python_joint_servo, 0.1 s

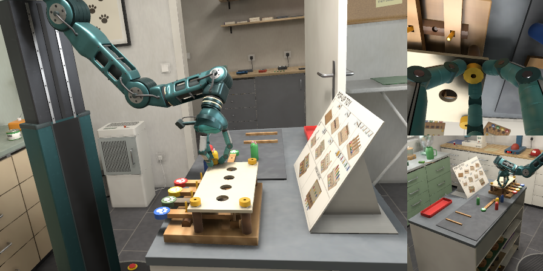R joints -17 33 70 -41 -112 -84, 537 71 111, 0 1 -100, 3 100 1, 23, tips 0 -22 153, 17 10 152, -16 9 153. Torso joints 768. Base. Camera 1058 -725 466, -55 79 -28, 83 54 -10
arm.servo_j([-0.298, 0.579, 1.224, -0.711, -1.956, -1.465])
arm.gripper.move(0.023)
arm.move_thumb(0.000, -0.022, 0.153)
arm.move_index(0.017, 0.010, 0.152)
arm.move_middle(-0.016, 0.009, 0.153)
torso.move(0.768)
base.move(0.000, 0.000, 0.000)

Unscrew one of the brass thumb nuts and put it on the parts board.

arm.servo_j([-0.303, 0.564, 1.250, -0.726, -1.937, -1.514])
arm.gripper.move(0.007)
arm.move_thumb(0.000, -0.018, 0.151)
arm.move_index(0.013, 0.008, 0.150)
arm.move_middle(-0.011, 0.006, 0.151)
